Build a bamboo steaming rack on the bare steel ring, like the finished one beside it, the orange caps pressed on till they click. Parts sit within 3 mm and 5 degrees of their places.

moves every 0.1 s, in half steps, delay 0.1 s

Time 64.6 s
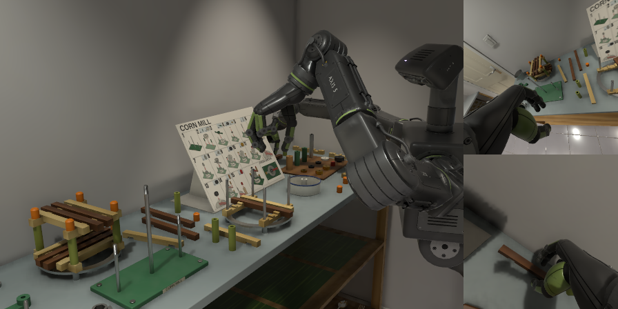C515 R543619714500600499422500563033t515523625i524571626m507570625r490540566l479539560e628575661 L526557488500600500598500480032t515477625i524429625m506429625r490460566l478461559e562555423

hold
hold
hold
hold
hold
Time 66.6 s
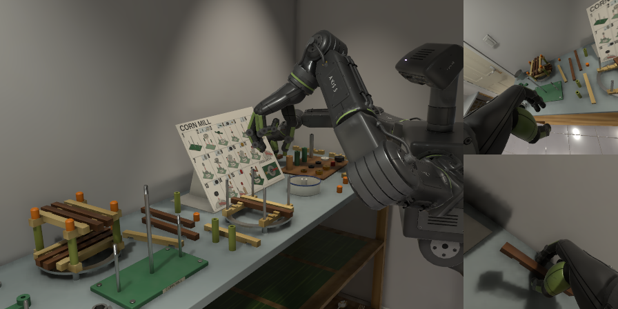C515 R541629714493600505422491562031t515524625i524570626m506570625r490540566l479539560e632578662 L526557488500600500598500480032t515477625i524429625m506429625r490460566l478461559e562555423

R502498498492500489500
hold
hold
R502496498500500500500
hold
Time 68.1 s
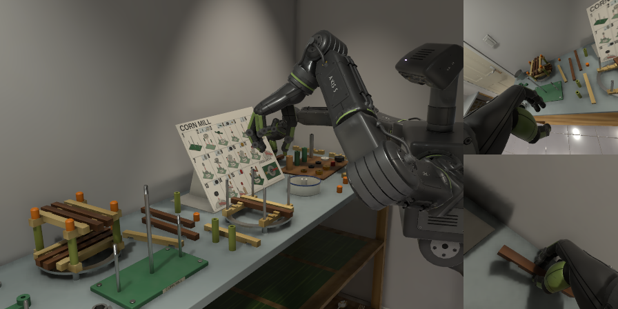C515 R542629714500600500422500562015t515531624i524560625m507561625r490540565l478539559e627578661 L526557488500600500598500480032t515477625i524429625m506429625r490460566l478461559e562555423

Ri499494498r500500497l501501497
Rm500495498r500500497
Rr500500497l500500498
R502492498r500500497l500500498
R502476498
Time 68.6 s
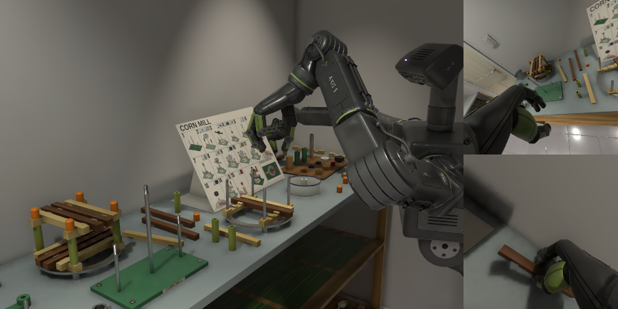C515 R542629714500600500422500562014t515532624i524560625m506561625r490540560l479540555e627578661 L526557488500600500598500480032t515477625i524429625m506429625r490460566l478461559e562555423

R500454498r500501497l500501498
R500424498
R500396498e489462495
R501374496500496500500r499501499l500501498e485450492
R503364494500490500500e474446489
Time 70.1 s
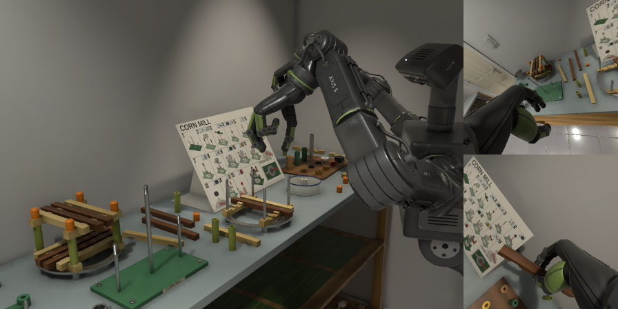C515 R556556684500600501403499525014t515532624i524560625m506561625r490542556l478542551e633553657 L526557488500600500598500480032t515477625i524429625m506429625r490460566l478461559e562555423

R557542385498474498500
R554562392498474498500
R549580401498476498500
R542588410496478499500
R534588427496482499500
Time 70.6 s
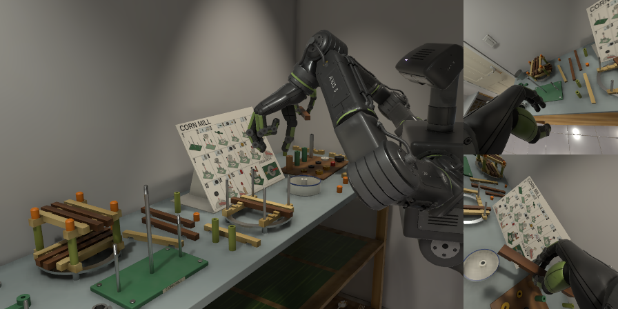C515 R571570657500600502400500503014t515532624i524560625m506561625r490542556l478542551e652567662 L526557488500600500598500480032t515477625i524429625m506429625r490460566l478461559e562555423

R528580442496486501500
R519562459498490500500
R511540474
R504520487498498498500
R501506496
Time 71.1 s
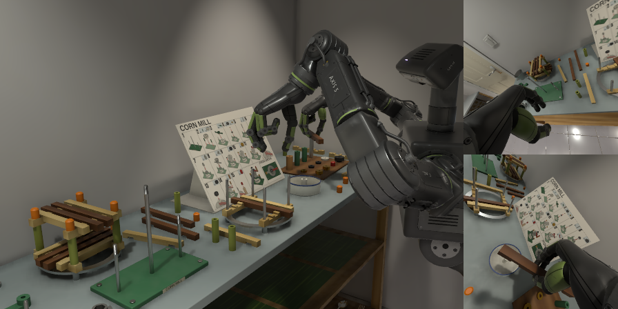C515 R576587645500600501400500493014t515532624i524560625m506561625r490542556l478542551e664577661 L526557488500600500598500480032t515477625i524429625m506429625r490460566l478461559e562555423

R500500498
hold
hold
hold
hold
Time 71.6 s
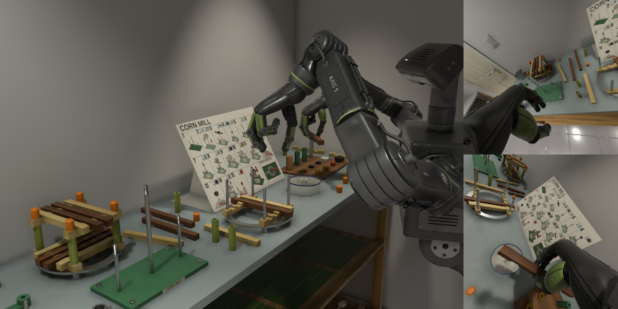C515 R576587645500600500400500493014t515532624i524560625m506561625r490542556l478542551e664577661 L526557488500600500598500480032t515477625i524429625m506429625r490460566l478461559e562555423

R500500500
hold
hold
hold
B502503504
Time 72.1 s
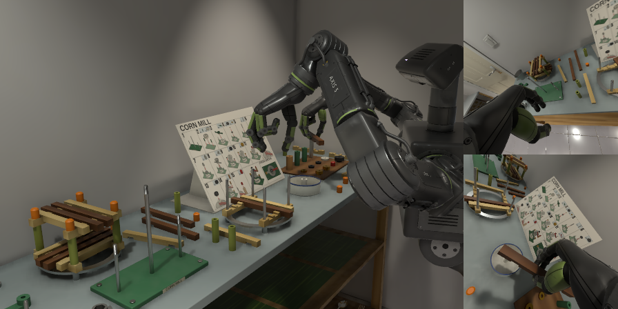C515 R576588645500600500400500493014t515532624i524560625m506561625r490542556l478542551e664577661 L526557488500600500598500480032t515477625i524429625m506429625r490460566l478461559e562555423

B507512517
B513525534
R491496491 B519537550
B523546561
B524550567
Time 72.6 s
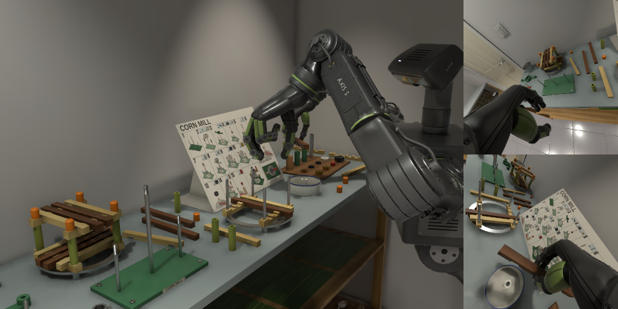C515 R555587628500600500402500482014t515532624i524560625m506561625r490542556l478542551e645577655 L523557466500600499600500491032t515477625i524429625m506429625r490460566l478461559e565555409

B524550566
B522544559
B518535547
B512523532
B505511515
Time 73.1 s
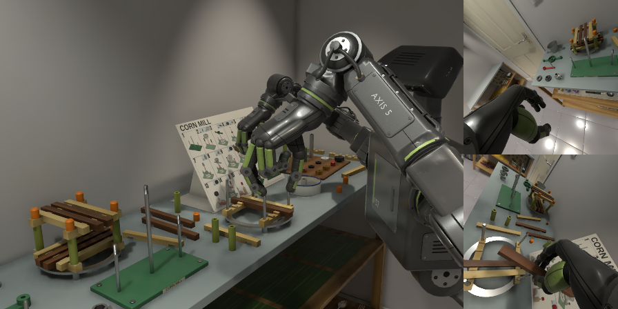C515 R518587587501600501408501462014t515532624i524560625m506561625r490542556l478542551e599577632 L521558422500600500599500512032t515477625i524429625m506429625r490460566l478461559e576555375

hold
hold
hold
Rt502511497r500501500
hold
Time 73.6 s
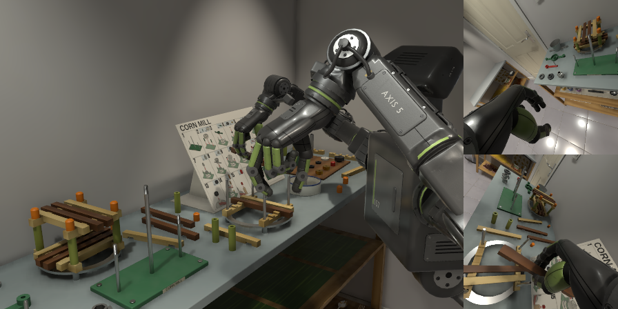C515 R517588586500600500408500460014t515532624i524560625m506561625r490542556l478542551e595577629 L522557421500600500599500514032t515477625i524429625m506429625r490460566l478461559e578554372

hold
hold
hold
R504502481503492494500
R507504461506482487500
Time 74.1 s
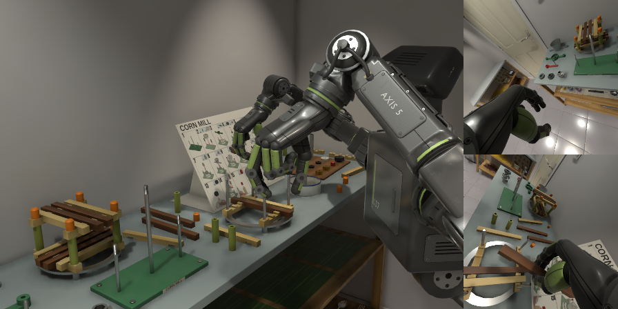C515 R517588585501600500408501460014t515532624i524560625m506561625r490543556l478542551e594577629 L522557420500600500599500514032t515477625i524429625m506429625r490460566l478461559e578555371

R510504442511470480500
R511504432517460474500
R512506428520454471500
R512512428523454473500
R512522442521464479500
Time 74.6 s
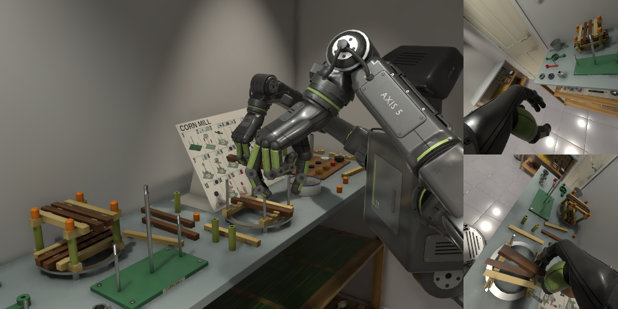C515 R520590569519596518429526434014t515532624i524560625m506561625r490543556l478542551e579569625 L522557420500600500599500514032t515477625i524429625m506429625r490460566l478461559e578555371

R510534458516474486500
R507554479507486493500e485504494
R505572493e505514503
R502582502
R502580502
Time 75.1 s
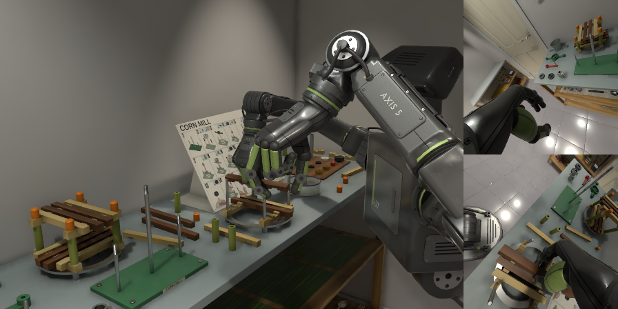C515 R522604562524592531444539427014t515532624i524560625m506561625r490543556l478542551e570566621 L522557420500600500599500514032t515477625i524429625m506429625r490460566l478461559e578555371

R502562500500500500500
R502540500
R500520500
hold
hold
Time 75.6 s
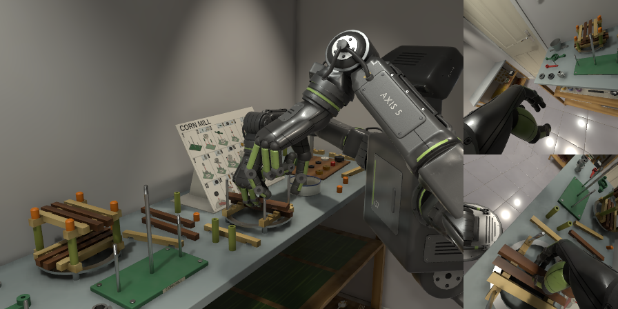C515 R522616562524592531444539427014t515532624i524560625m506561625r490543556l478542551e571571623 L522557420500600500599500514032t515477625i524429625m506429625r490460566l478461559e578555371

hold
hold
hold
hold
hold
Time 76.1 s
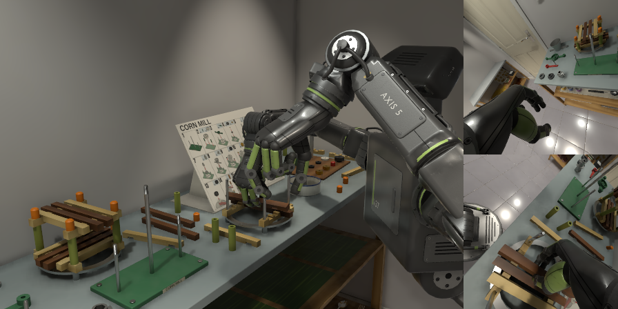C515 R522616562524592531444539427014t515532624i524560625m506561625r490543556l478542551e571571623 L522557420500600500599500514032t515477625i524429625m506429625r490460566l478461559e578555371

hold
hold
R499508496500502502500
R497516494
R498518498502502502500
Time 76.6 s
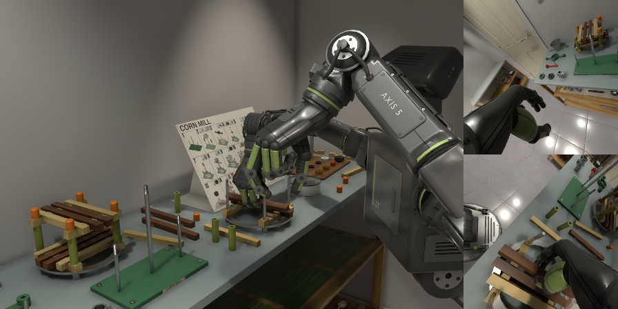C515 R522617562523592531443539428014t515532624i524560625m506561625r490543556l478542551e571572623 L522557420500600500599500514032t515477625i524429625m506429625r490460566l478461559e578555371

R496514503
R496510503
R496506503
R502504500
R504502497
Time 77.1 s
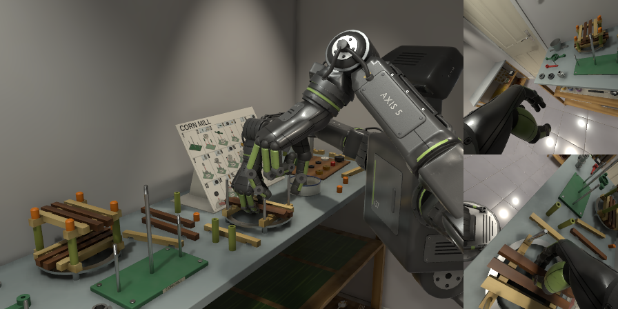C515 R521621562523592531442539429014t515532624i524560625m506561625r490543556l478542551e571573623 L522557420500600500599500514032t515477625i524429625m506429625r490460566l478461559e578555371

R504502497
R500500498
R500500500
hold
hold
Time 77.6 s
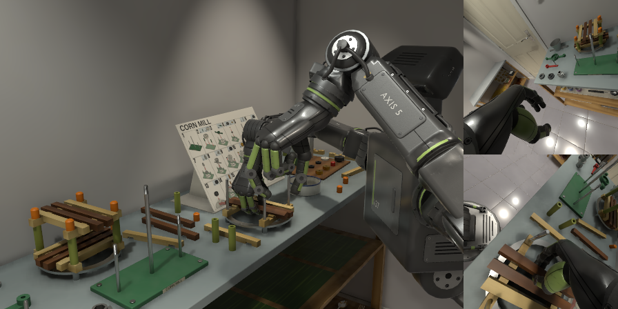C515 R521622562523592531442539429014t515532624i524560625m506561625r490543556l478542551e571573623 L522557420500600500599500514032t515477625i524429625m506429625r490460566l478461559e578555371

R500498500
hold
hold
Rt501508498i499496499m500497499
R500498498t500503500i500499500m500499500
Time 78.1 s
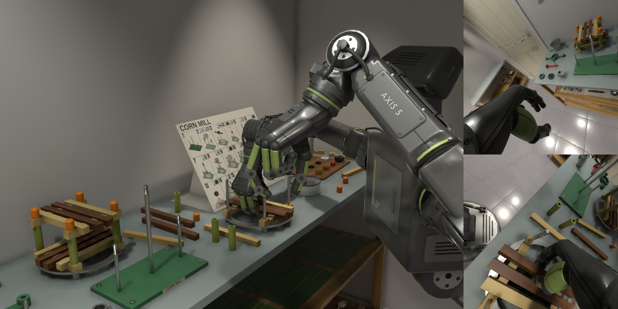C515 R521622562523592531442539429014t515532624i524560625m506561625r490543556l478542551e571573623 L522557420500600500599500514032t515477625i524429625m506429625r490460566l478461559e578555371

Rt500499500i500501500m500501500
Rt500497500i500503500m500503500
Rt500496500i500505500m500505500
R500494498t500494500i500507500m500506500r500498503l500499504
R500484498t500497500r500497504l500499503
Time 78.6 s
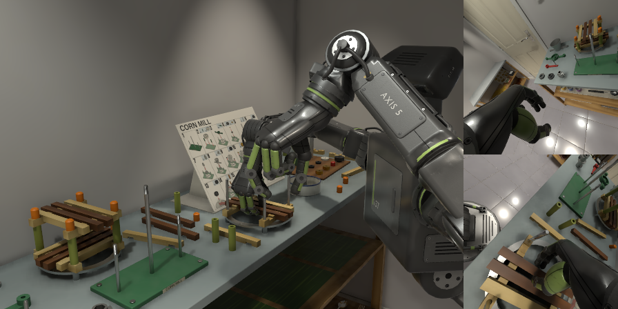C515 R521621562523592531442539429022t515528625i524564625m507565625r490543556l478542551e570573623 L522557420500600500599500514032t515477625i524429625m506429625r490460566l478461559e578555371

R497472496r500498506l501498506
R497464496l500499503
R497464496l500500503
R500478498r500500502l500500502
Rr500500502
